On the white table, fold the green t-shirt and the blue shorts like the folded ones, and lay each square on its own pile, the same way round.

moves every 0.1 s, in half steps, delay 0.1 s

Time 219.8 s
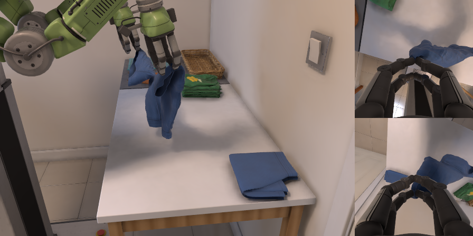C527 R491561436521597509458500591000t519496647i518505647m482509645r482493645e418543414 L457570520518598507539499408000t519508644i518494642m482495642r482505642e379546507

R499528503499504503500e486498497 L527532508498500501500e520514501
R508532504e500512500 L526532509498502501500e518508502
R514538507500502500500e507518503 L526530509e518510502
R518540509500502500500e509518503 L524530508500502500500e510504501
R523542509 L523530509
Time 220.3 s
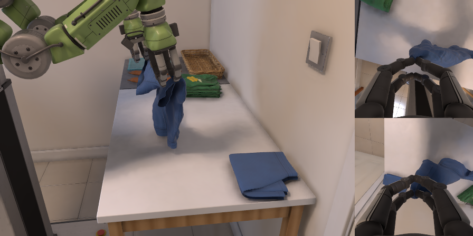C527 R494571438519598508461500592000t519496647i518505647m482509645r482493645e416546414 L465580523516599506537500407000t519508644i518494642m482495642r482505642e386550508

R523542509502504499500 L521528510500500500500
R524542511 L521528510
R524538511501502497500 L523530509
R523536509 L523530509500500500500
R523536509501500494500 L523528509
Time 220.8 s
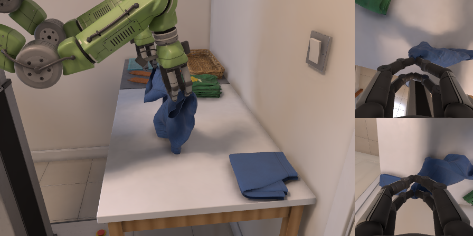C527 R501583441520598508463500593000t519496647i518505647m482509645r482493645e421552416 L472589526515599506537500407000t519508644i518494642m482495642r482505642e392553509

R523534509 L521528510
R523532509502500496500 L523528509500500500500
R524534511502500496500 L523528509
R526534509501500494500 L523528509
R526532509501500494500 L523526509498500501500
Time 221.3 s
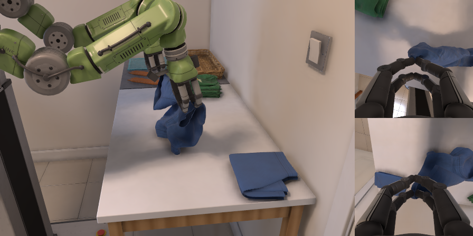C527 R508592443523597509463500593000t519496647i518505647m482509645r482493645e423556417 L478596528514599506537500407000t519508644i518494642m482495642r482505642e396556510

R526530509502500496500 L523526509
R527530511502500496500 L523526509
R527530511502500496500 L523526509
R526530509501500494500 L523526509
R526530509501500494500 L523526509500500500500
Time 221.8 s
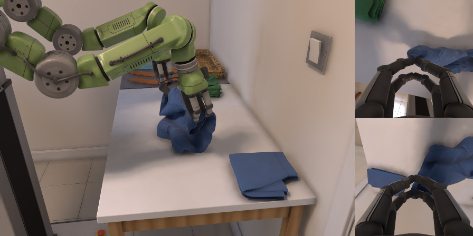C527 R516602447526596510462500593000t519496647i518505647m482509645r482493645e428558418 L486605531513599505537500407000t519508644i518494642m482495642r482505642e404558511

R526528509502500496500 L523524509
R526528509502500496500 L521524510
R524528508502500496500 L520524508
R523528509501500494500 L522522507
R523526509503500493500 L522522507
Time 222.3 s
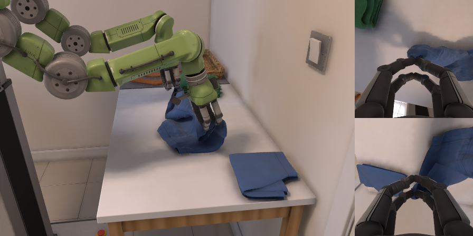C527 R524610450529595511462500593000t519496647i518505647m482509645r482493645e432559420 L493612534513599505537500407000t519508644i518494642m482495642r482505642e410559513

R523524509503500493500 L520522508
R522526507 L520522508
R523526509502500496500 L519520507
R523524509503500493500m500462474 L517520508
R520522508 L519520507
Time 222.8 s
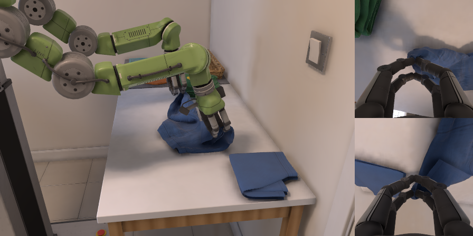C527 R530617452532594513462500593000t519496647i518505647m482509645r482493645e436560421 L498618536513599505537500407000t519508644i518494642m482495642r482505642e414560514

R519522507502500496500 L519518507
R520520508501500494500 L517518508
R519520507501500494500 L517518508
R517520508502500496500 L516516506
R519520507502500496500 L514516507
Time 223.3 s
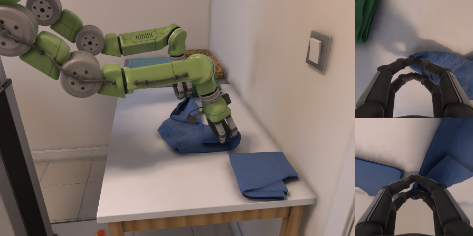C527 R537623455536592514462500593000t519496647i518505647m482509645r482493645e440559422 L504624538513599505537500407000t519508644i518494642m482495642r482505642e420559516

R516518506502500496500 L514514507
R516518506502500496500 L513514506
R516516506501500494500 L515512504
R515514504 L512514504
R513514506501500497500 L512512504
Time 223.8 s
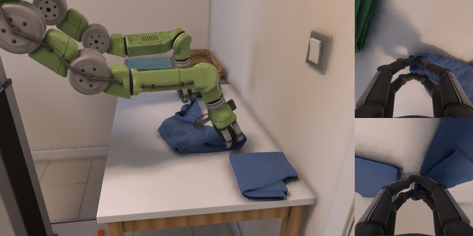C527 R542629457539591515462501593000t519496647i518505647m482509645r482493645e445558424 L509629540513599505537500407000t519508644i518494642m482495642r482505642e426558518

R513512506502500496500e512492504 L512512504e518506505
R511512505 L511510505
R506508501 L505504504
hold
hold
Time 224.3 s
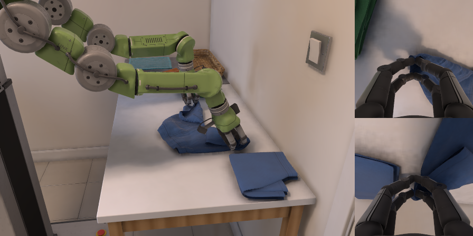C527 R545632458541590516462500593000t519496647i518505647m482509645r482493645e448557425 L511631541513599505537499407000t519508644i518494642m482495642r482505642e428559518

hold
hold
hold
L501498497
hold
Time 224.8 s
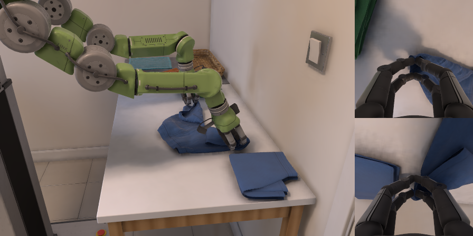C527 R545632458541590516462500593000t519496647i518505647m482509645r482493645e448557425 L511631541513599505537499407000t519508644i518494642m482495642r482505642e428559518

hold
hold
R489490498 L489490495
R482480498 L483482492
R478476496499500503500 L479478490
R478476496498500504500 L479474487
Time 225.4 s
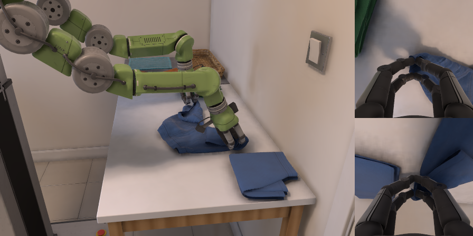C527 R543630458540590516462500593000t519496647i518505647m482509645r482493645e444558424 L509629540513599505537499407000t519508644i518494642m482495642r482505642e425560517

R478474496498500504500 L479474487
R477474494 L478474488
R474472493501500504500 L477472487
R472470494499500506500 L474470486
R471466496498500504500 L473468484
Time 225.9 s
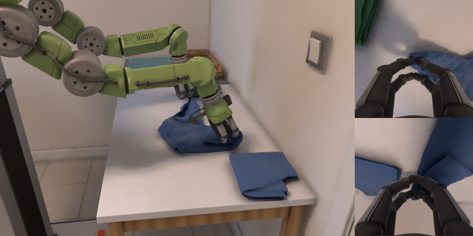C527 R537624456537591515462500593000t519496647i518505647m482509645r482493645e440559423 L504622537514599505537499407000t519508644i518494642m482495642r482505642e420561516

R469466494498500504500 L473466484501498502500
R468466492499500506500 L471464486
R468464492499500506500 L471464486
R468462492498500504500 L470464484
R468462492498500504500 L467464483500500500500
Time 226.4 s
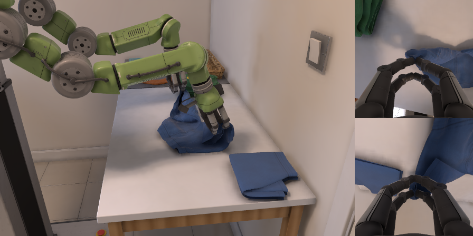C527 R528613455533593514462500593000t519496647i518505647m482509645r482493645e433559421 L496612533513599506538500407000t519508644i518494642m482495642r482505642e412560513

R467462491499500506500 L467462483
R466460492499500506500 L467460483
R464460490498500504500 L467460483500498500500
R466458489498500504500 L464460483
R466458489498500504500 L464460483500500500500
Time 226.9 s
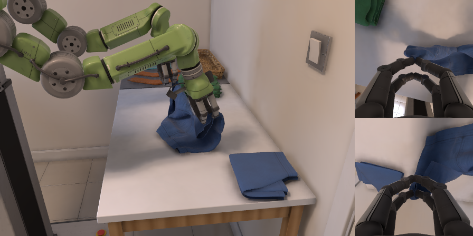C527 R519603452530595512462500593000t519496647i518505647m482509645r482493645e428558419 L487602528514599506539500408000t519508644i518494642m482495642r482505642e404559511

R464458490499500506500 L464460483501500497500
R464458490499498506500 L467460483
R466456489498498504500 L466458484
R468458488496500505500 L466458484e481492496
R468458488 L467458483500498500500
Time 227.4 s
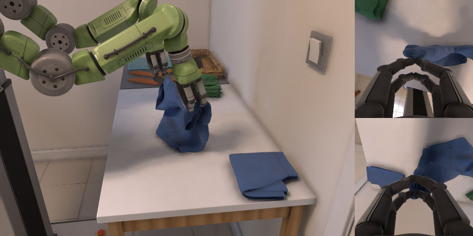C527 R509591449526596511461500592000t519496647i518505647m482509645r482493645e424555418 L478590524516599506539500408000t519508644i518494642m482495642r482505642e396556509

R469458489499498506500 L468460485
R469458489499498506500 L468460485502500499500
R472458490 L469460487
R472458490e494498499 L469460487501498497500e472470497
R472460490e496502501 L472460487502498496500
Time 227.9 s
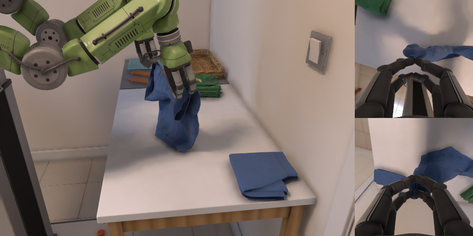C527 R501580446523597510461500592000t519496647i518505647m482509645r482493645e421552417 L470579520517598507539500408000t519508644i518494642m482495642r482505642e389551508

R474460491500500500500e491490497 L473462489502500496500e486486500
R476462492499498498500 L475464488502500496500
R476464492 L476464489502500496500
R477464491502500499500 L476466489501498497500
R478464493502500499500 L476466489501498497500
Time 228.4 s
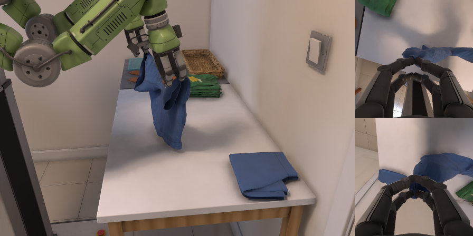C527 R495569444524596510460500592000t519496647i518505647m482509645r482493645e418549415 L463569517521597509540500408000t519508644i518494642m482495642r482505642e383547508

R481466493 L477468491502500496500
R481468493 L480470492
R483470492 L483470492501500497500
R484472494502500499500 L483472492501498497500
R487474494 L484474494
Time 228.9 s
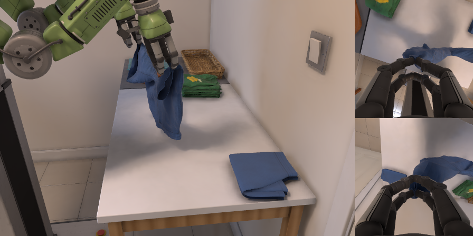C527 R490561442525596511460500592000t519496647i518505647m482509645r482493645e415544414 L458561514524596510541500409000t519508644i518494642m482495642r482505642e379542509

R487478494499498498500 L487478494502500499500
R491486497 L491488497
R497494499500500500500
R500500500
L500498500
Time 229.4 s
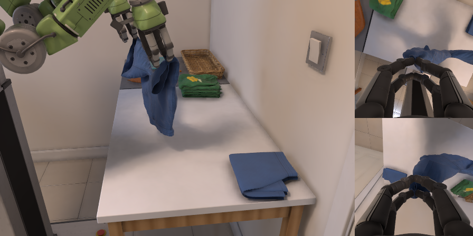C527 R488557442526596511459500591000t519496647i518505647m482509645r482493645e413542414 L456557513525596511541500409000t519508644i518494642m482495642r482505642e377540509

L500498500
hold
R497498499
hold
hold
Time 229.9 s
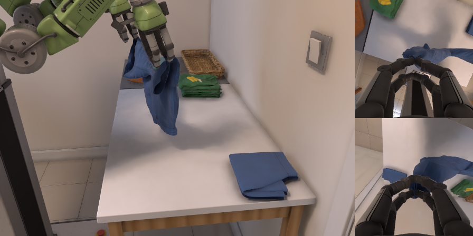C527 R488557442525596511459500591000t519496647i518505647m482509645r482493645e413542414 L456557513525596511541500409000t519508644i518494642m482495642r482505642e377540509

hold
hold
hold
hold
hold
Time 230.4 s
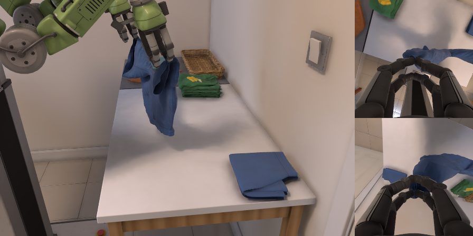C527 R488557442525596511459500591000t519496647i518505647m482509645r482493645e413542414 L456557514525596511541500409000t519508644i518494642m482495642r482505642e377540509

hold
hold
hold
hold
hold
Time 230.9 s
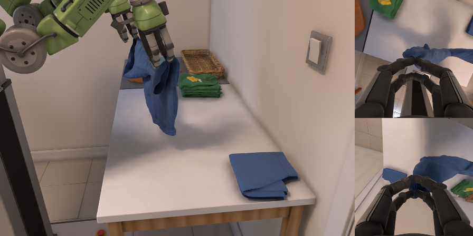C527 R488557442525596511459500591000t519496647i518505647m482509645r482493645e413542414 L456557514525596511541500409000t519508644i518494642m482495642r482505642e377540509

hold
hold
hold
hold
hold
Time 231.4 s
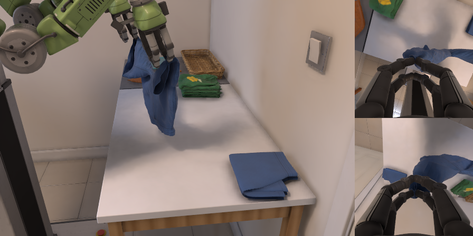C527 R488557442525596511459500591000t519496647i518505647m482509645r482493645e413542414 L456557514525596511541500409000t519508644i518494642m482495642r482505642e377540509

hold
hold
hold
hold
hold
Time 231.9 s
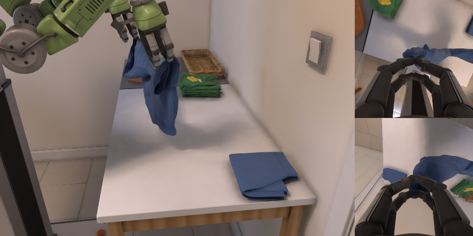C527 R488557442525596511459500591000t519496647i518505647m482509645r482493645e413542414 L456557514525596511541500409000t519508644i518494642m482495642r482505642e377540509

hold
hold
hold
hold
hold
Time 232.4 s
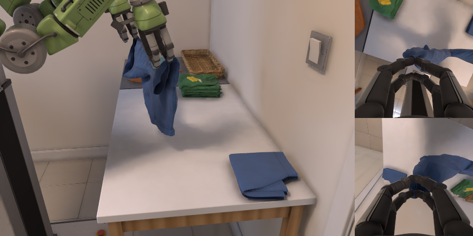C527 R488557442525596511459500591000t519496647i518505647m482509645r482493645e413542414 L456557514525596511541500409000t519508644i518494642m482495642r482505642e377540509

hold
hold
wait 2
B498500500
B491500500
B480500500
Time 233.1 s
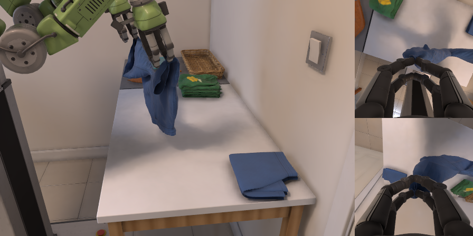C527 R488557442525596511459500591000t519496647i518505647m482509645r482493645e413542414 L456557513525596511541500409000t519508644i518494642m482495642r482505642e377540509

L490496499501500497500 B468500500
B458500500
B449500500
B443500500
L499500498 B440500500
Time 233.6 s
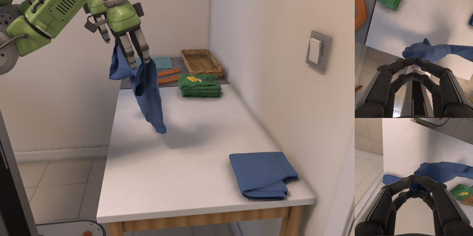C527 R466557439525596511459500591000t519496647i518505647m482509645r482493645e388542410 L434557511525596511541500409000t519508644i518494642m482495642r482505642e351540506

B441500500
B444500500
B450500500
B458500500
B468500500
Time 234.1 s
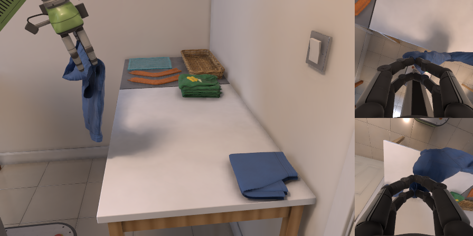C527 R438557435526596511459500591000t519496647i518505647m482509645r482493645e364542407 L406557507526596511541500409000t519508644i518494642m482495642r482505642e327540502

B479500500
B491500500
hold
hold
hold
